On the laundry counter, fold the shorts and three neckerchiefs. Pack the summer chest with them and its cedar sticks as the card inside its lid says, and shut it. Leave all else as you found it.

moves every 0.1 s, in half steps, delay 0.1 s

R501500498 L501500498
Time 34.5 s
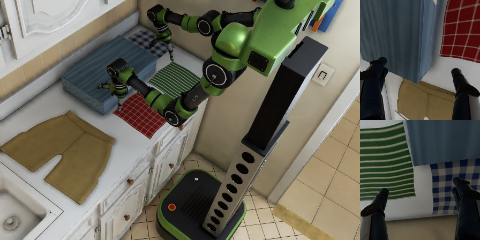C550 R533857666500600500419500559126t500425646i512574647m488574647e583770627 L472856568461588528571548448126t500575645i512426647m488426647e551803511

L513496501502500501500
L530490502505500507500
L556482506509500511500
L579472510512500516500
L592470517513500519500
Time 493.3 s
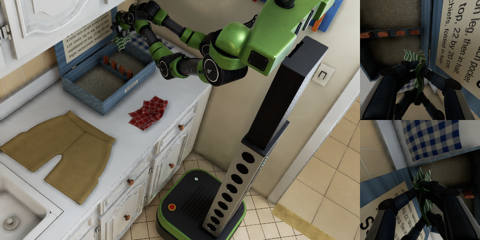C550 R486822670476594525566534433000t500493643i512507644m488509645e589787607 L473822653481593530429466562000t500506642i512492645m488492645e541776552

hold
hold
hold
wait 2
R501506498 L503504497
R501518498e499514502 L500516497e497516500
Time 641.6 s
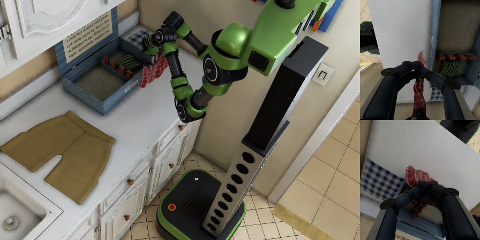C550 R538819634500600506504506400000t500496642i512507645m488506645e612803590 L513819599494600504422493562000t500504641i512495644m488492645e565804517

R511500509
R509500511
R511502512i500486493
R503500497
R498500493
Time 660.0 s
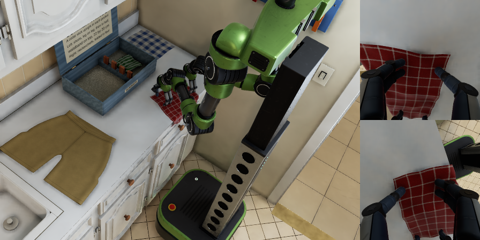C550 R573880624502600498556497417059t500461646i512538646m488538646e658807573 L538880597501600498435502576060t500539646i512462647m488462647e574808504

hold
hold
L501506498
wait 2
Rt500499500
hold
L501504498t500501500
R497504500 L500504497
R493504502500498500500 L494504498498498499500
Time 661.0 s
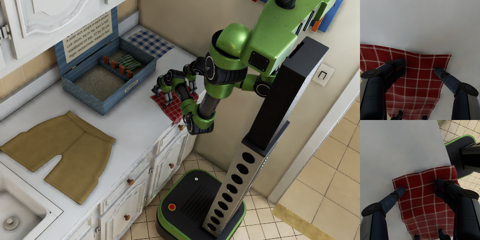C550 R573880624501600498555498417059t500461646i512538646m488538646e657807573 L538880597501600499435501576060t500539645i512462647m488462647e574808504

R485504502 L487504497498496499500
R475504505500496500500 L479506497
R469504505500496500500 L473506498500494500500
R468504506500494500500 L470506498500494500500t500502500
R468504506 L470506498498494499500
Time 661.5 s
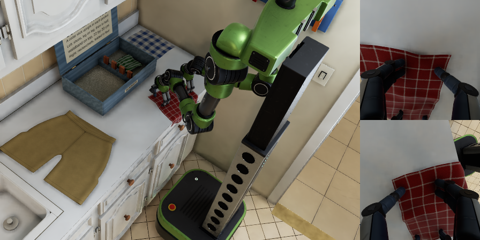C550 R567880625501600499558498418059t500461645i512538646m488538646e654808575 L534880597501600499433501574060t500539645i512461646m488462647e573807505

R467504508500494500500 L470506498498494499500
R467504508 L470506498500494500500t500502501i500501500
R465504507498496499500 L471506496500494500500
R466504505498496499500 L470506498500494500500
R466504505497494500500 L469506496497494500500
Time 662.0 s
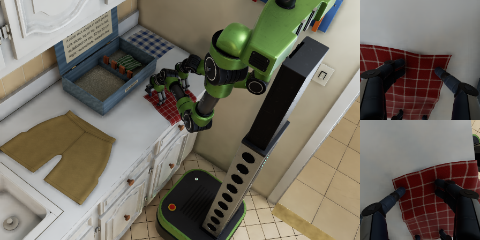C550 R560880627501600499560498420059t500461645i512538646m488538646e647808579 L528880598501600500430501571060t500539646i512461646m488462647e571807507

R468504506 L470506498497494500500i500501500
R467504508500494500500 L470506498498494499500
R467504508t500498500 L471506496498492499500
R466504505500496500500 L471506496
R466504505498496499500 L470506498498494499500
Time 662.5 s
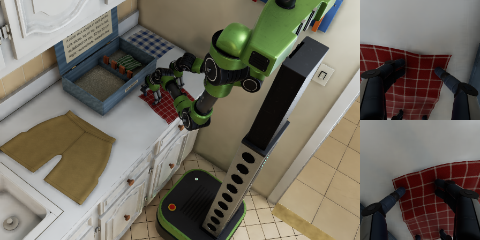C550 R553880628501600499563498423059t500461645i512538646m488538646e641808581 L522880598501600499427501568060t500539646i512462647m488462647e569806510

R466502505498494499500 L469506496498494499500
R465504507 L470506498498492499500
R465504507500494500500 L471506496
R468504506 L471506496497494500500
R468504506500496500500 L471506496497494500500
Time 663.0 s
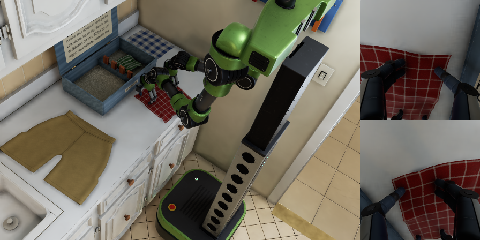C550 R545880630501600499566498425059t500460645i512538646m488538646e634808584 L516880598501600499424501565060t500539646i512462647m488462647e567805512

R469504505500496500500 L473506498498494499500
R475504505t500499501 L477506496498494499500
R483504504 L484506497
R492504501498498499500
Lt500503500
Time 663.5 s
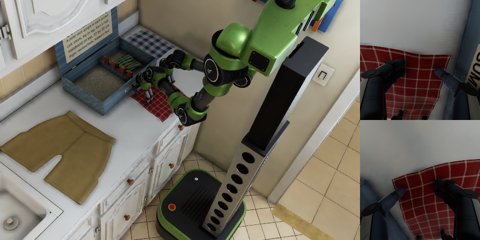C550 R540880631501600499568498426059t500461646i512538646m488538646e629807586 L511880598501600499422501562060t500539646i512462647m488462647e565805514

Rt500499500
R501504498
hold
R501498498t500502500i500498500m500499500 L500500497t500497500i500502500m500502500
R504488498t500507499i500495500m500495500 L501490496t500491499i500507499m500507499
R505476497t500505500i500496500 L502478494t500483497i500512498m500512498
R510468495t500505500i500496500 L507466492t500476493i500519496m500519496
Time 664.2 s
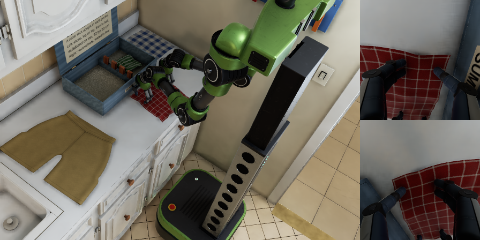C550 R540878631502600498568498427052t500465645i512534646m488535646e630807586 L511879597502600499422502562047t500531645i512468646m488468646e566805513

R516470490t500511498i500491499m500491499 L512468486t500484496i500514498m500514498
R525482487t500503500i500498500m500498500 L518482479t500509503i500495502m500496502
R534494482500498500500t500509498i500493499m500493499 L525494471t500514505i500491503m500492503
R543500479t500497501i500501500m500501500 L530500465
R548502476t500500501i500499500m500499500 L536502459t500503501i500499501m500498501
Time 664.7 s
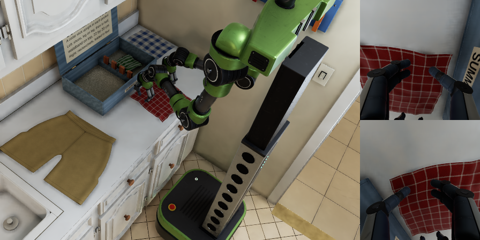C550 R546874628502600498569498427037t500473644i512528646m488528646e636808583 L515875593502600499422502562042t500530645i512471646m488471646e569807508

R548502476499498502500t500497501m500500501 L534502458498502499500i500501500
R541506477t500502500i500499500 L530506463t500498500m500502500
R531514482498498499500t500506499i500496500m500497500 L524514473t500494499i500505499m500505499
R521522489t500500501i500500501m500499500 L516522482t500499500i500501500m500501500
R514528493t500498501 L509528489
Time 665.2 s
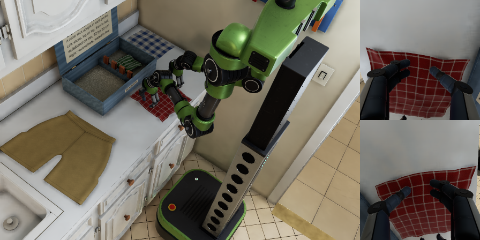C550 R554876624502600498569497428035t500474645i512527646m488527646e644808580 L521876586502600498422503563036t500527645i512474646m488474646e573808500

R508524497m500501500 L505526494
R505516497t500498500
Li500499500
hold
hold
R501506498 L501506498
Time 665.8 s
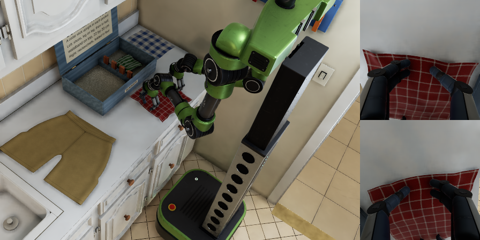C550 R555879623502600497569497428040t500471646i512528647m488528646e645808580 L522879585502600498422503563039t500529645i512472647m488473647e573808500

R503510497 L501510498
R503510497
hold
hold
Lt500501500
hold
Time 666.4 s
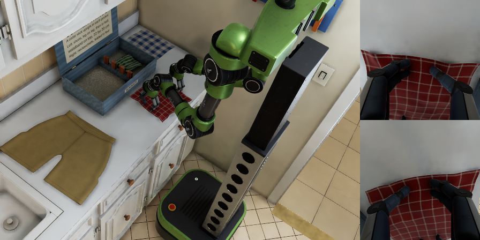C550 R555880623502600498570497428040t500471646i512528647m488528646e645808580 L521880585502600498422503563039t500528645i512472647m488473647e573808500

Rt500501500
R503504500 L500504500
R503506500 L500508500t500501501
L501510498
Ri500499500 L501510498m500501500
Rt500504499i500496499m500497500 Lt500498499i500503499m500503499
R501508498t500508498i500494498m500495499 L501508498t500494499i500506499m500506499
Rt500509498i500494498m500494499 Lt500493499i500506499m500506499
R501506498i500495499m500495499 L503508497m500505499
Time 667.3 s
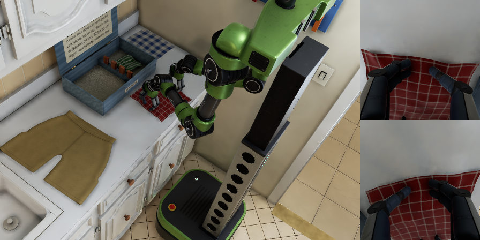C550 R555881623502600498569497428030t500476644i512523645m488524646e645808580 L521880585501600498422502563031t500525644i512476646m488477646e573808500

Lt500495499i500503499m500504499
Rt500501500m500499500 Lt500498500i500502500m500502500
Rt500500501i500500501 L503508497i500501501
R501506498t500499501 L503508497t500501501i500500501m500499501
Ri500501501m500501501 L503510497
hold
Rt500498501 Lt500501501i500499500
L503508497
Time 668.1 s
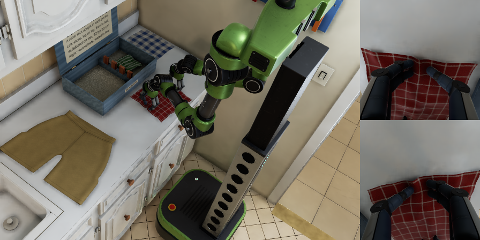C550 R555881623502600498569497428025t500479644i512521646m488522646e645808580 L521880585502600498422502563026t500522644i512478646m488479646e573808500

Lt500502501m500498500
Li500499501m500499501
R501506498t500498502i500502501m500500501 L501510498t500499500i500501500m500502500
Rt500497502 Lt500495499i500504499m500505499
Li500505499
Rt500498501m500499500 Lt500495499m500504499
R500506500t500502499i500497499m500497499 L503508497t500496500i500503500m500503500
Rt500506498i500494498m500494498 Lt500497500i500502500m500503500
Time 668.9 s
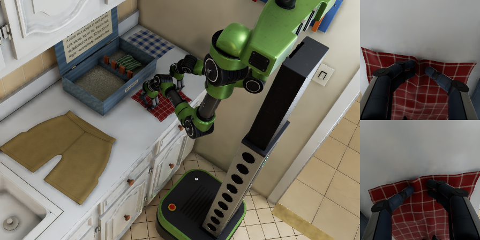C550 R555880623502600498569497428025t500479645i512522647m488522647e645808580 L521881585502600498422502563018t500518643i512482645m488484645e573808500

Rt500507498m500494498 Lt500497500i500502500
Li500503500m500503500
R501504498i500497500m500497500 L503510497t500498500
Rt500502500m500497500 Lt500498500m500502500
R501504498t500502500i500497500
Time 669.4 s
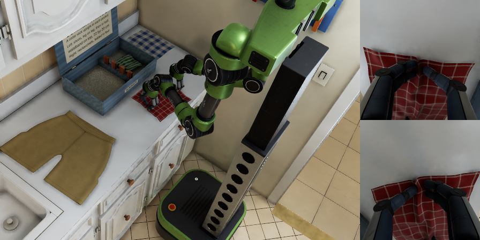C550 R555881623502600498569497428013t500485643i512516645m488516645e645808580 L522881585502600498422503563011t500514643i512486645m488487645e573808500

R500506500t500502500m500498500 L501508498t500500501
Lt500502501i500499501m500499501
Rt500500501i500500501
Rt500498501m500501501 L500510497t500503501i500498501m500498501
Rt500499501m500500501 Lt500502501i500499501m500499501
Rt500502500i500497500m500497500 Lt500499500i500501500m500501500
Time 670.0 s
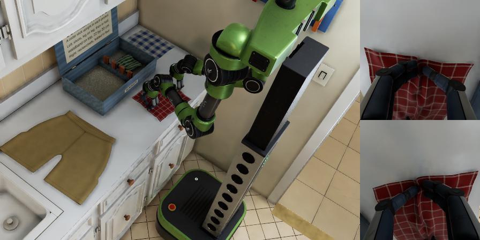C550 R555881623502600497569497428010t500487644i512514645m488514646e645808580 L522881585502600498422503563010t500514643i512486645m488488645e573808500

Rt500503499m500497499 Lt500498500i500502500m500502500
Rt500504499i500496499m500497499 L501508498
Rm500497499 Lt500498500i500502500m500502500
R500504500 L501508498t500498500i500502500m500502500
Rt500501500m500498500 Lt500498500
R500504500t500501500i500499500 L501510498i500502500
R500506500 Lm500501500
Ri500498500 Lt500499500m500501500
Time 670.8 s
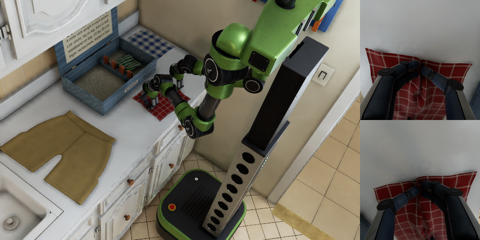C550 R555881623502600497569497428002t500490643i512511644m488510645e645808580 L522881585502600498422503563002t500510643i512490644m488491644e573808500

Rt500502500m500499500 L500508497
Lt500499500i500501500m500501500
Lt500499500
Ri500498500m500498500 L501510498m500501500
R501504498 Lt500499500
hold
Ri500497500
Rt500503500m500498500
hold
Rt500503499m500497499
Rt500504499i500497499
hold
Rt500508497i500493498m500493498 Lt500494498i500505499m500505499
Rt500515492i500488495m500487495 L501508498t500487494i500510496m500510496
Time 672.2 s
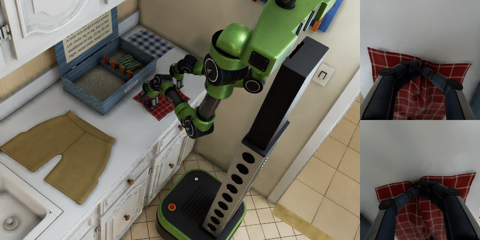C550 R555881623502600498569497428000t500492644i512509645m488509645e645808580 L522881585502600498422503563000t500509642i512491644m488492644e573808500

R500502500t500517490i500486493m500485493 L501506498t500485492i500512495m500512495
R500500500t500517491i500486494 L501504498t500485492i500512495m500512495
R500494500m500487494 L501498498
R501486498 L501490498
R501478498 L501478498m500511495
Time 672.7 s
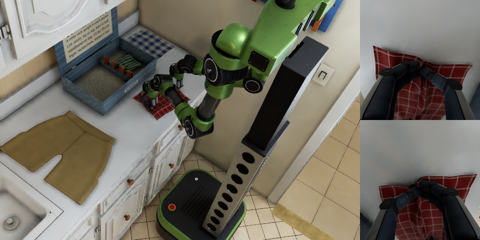C550 R555880623502600497569497428000t500495642i512506645m488506644e645809580 L522881585502600498422503563000t500506641i512494643m488494644e573808500

R500468500 L501466498i500510496
R499460502t500516491 L500458500
R499456502 L500454500t500486493
R499456502 L499454502
R497456500 L499456502501500498500m500512495
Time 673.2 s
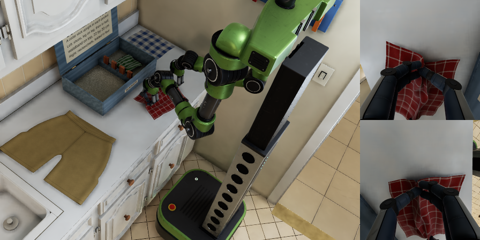C550 R555872623502600497569497428000t500495643i512506645m488506645e646808579 L522872585502600498422503563000t500506641i512495643m488495644e574808499

R496456502502500501500 L499456502
R496454502503500503500 L496456502502500501500i500511496
R495454503505500504500 L495454503502500504500
R495452506506500505500 L495452506505500507500i500511495
R492452509506500505500 L492450509506500508500t500485492
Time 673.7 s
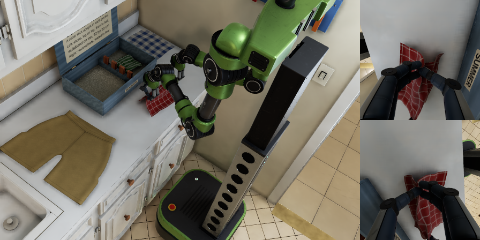C550 R554862624500600499569499428000t500495643i512506645m488506645e646808579 L521862586501600499422501563000t500506642i512495644m488495644e574808499

R488452511508500507500 L488452511506500508500m500512494
R485456514508500507500 L485456514506500508500
R481462515508500507500 L483464517506500508500
R480472517509500508500 L481472518506500508500
R477480520511500509500 L477480520508500509500
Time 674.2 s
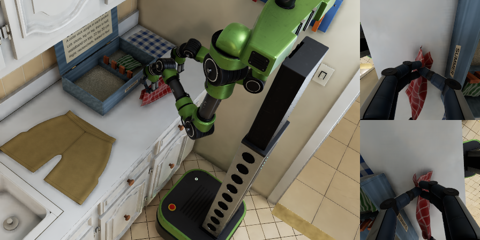C550 R550852627495600505569507428000t500495643i512506645m488506645e644808580 L517852589495600504422493563000t500506642i512495644m488495644e573808500

R475486523511498512500 L475486523509500511500
R470490525511498512500 L470490525511500512500
R469494526511498512500 L469494526511500512500
R472498523509498508500 L472498523509500511500
R480500517508498507500 L480500517506500508500
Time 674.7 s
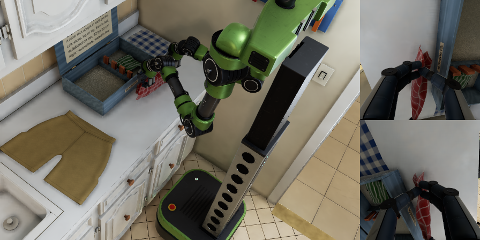C550 R544849633487598513569518430000t500495643i512506645m488506645e642808581 L511849595487599511423483562000t500506642i512495644m488495644e572808502

hold
R497500503
hold
L501502498
hold
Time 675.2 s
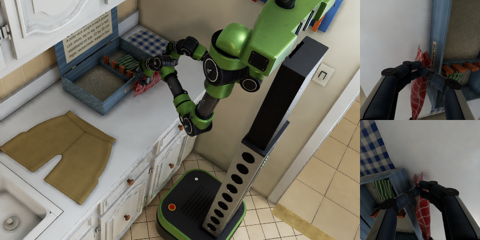C550 R542849634485598515569521431000t500495642i512506645m488506645e641808581 L509849596484598513424480562000t500506642i512495644m488495644e572808503

hold
hold
hold
hold
hold
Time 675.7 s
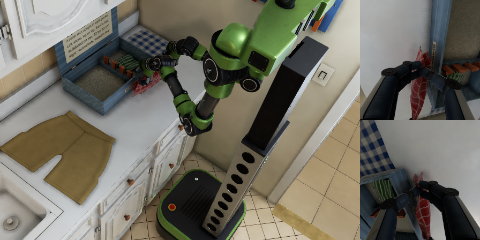C550 R542849634485598515569521431000t500495642i512506645m488506645e641808581 L509849596484598513424480562000t500506642i512495644m488495644e572808503

hold
hold
hold
hold
hold
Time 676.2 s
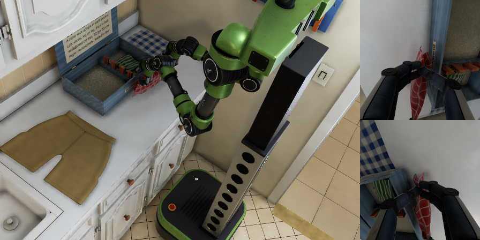C550 R542849634485598515569521431000t500495642i512506645m488506645e641808581 L509849596484598513424480562000t500506642i512495644m488495644e572808503

hold
R504506495 L504506495
R508512494 L507512492
R514522491 L511520488
R518526486 L516526485
